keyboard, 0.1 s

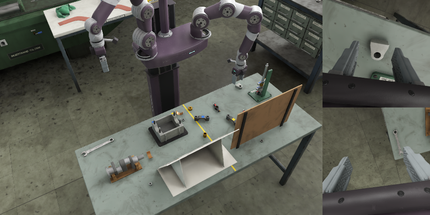R -369 862 1133, 0 100 0, 33 0 -94, 94. L 452 1300 1432, -1 100 0, 82 0 57, 61. Base. Camera 1364, -5 73 68, 100 7 0

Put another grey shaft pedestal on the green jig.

L> d3 f8 w2
